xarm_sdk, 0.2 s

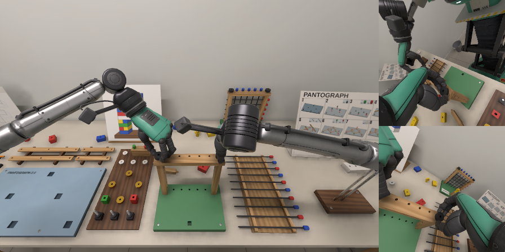R 422 -90 995, 1 -1 -100, 98 -21 1, 17, tips 15 31 124, 23 64 125, 6 62 125, -10 43 56, -22 42 51. L 423 89 996, 0 -1 -100, 43 90 -1, 17, tips 14 -30 124, 23 -63 125, 6 -62 124, -10 -43 56, -22 -42 51. Base. Head 0 35. Camera 123 0 1354, 77 0 -64, 0 -100 0
right.set_servo_cartesian([421.6, -90.4, 994.9, 179.3, 0.2, 78.2])
right.set_gripper_position(152)
right.move_thumb(14.6, 30.7, 123.8)
right.move_index(23.5, 63.8, 125.2)
right.move_middle(5.6, 62.0, 125.1)
right.move_ring(-9.9, 42.9, 55.9)
right.move_little(-22.0, 41.6, 50.7)
left.set_servo_cartesian([423.0, 89.0, 996.2, -179.7, 0.4, 154.7])
left.set_gripper_position(151)
left.move_thumb(14.1, -30.3, 123.7)
left.move_index(23.2, -62.9, 125.1)
left.move_middle(5.6, -61.8, 124.0)
left.move_ring(-10.1, -43.4, 55.6)
left.move_little(-22.0, -42.1, 50.7)
base.move(0.0, 0.0, 0.0)
head.move(0.0, 35.4)

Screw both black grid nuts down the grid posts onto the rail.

right.set_servo_cartesian([421.5, -90.4, 995.6, 179.8, 0.3, 80.7])
right.set_gripper_position(27)
right.move_thumb(15.6, 33.7, 122.8)
right.move_index(23.5, 61.8, 124.2)
right.move_middle(5.6, 60.0, 124.1)
right.move_ring(-10.1, 42.4, 56.1)
right.move_little(-21.7, 41.6, 50.6)
left.set_servo_cartesian([422.3, 89.0, 996.9, -179.7, 0.4, 157.2])
left.set_gripper_position(21)
left.move_thumb(14.1, -35.3, 122.7)
left.move_index(23.2, -59.9, 125.1)
left.move_middle(5.6, -60.8, 124.0)
left.move_ring(-10.2, -43.7, 55.5)
left.move_little(-21.6, -42.1, 50.6)
base.move(-0.1, 0.0, 0.0)
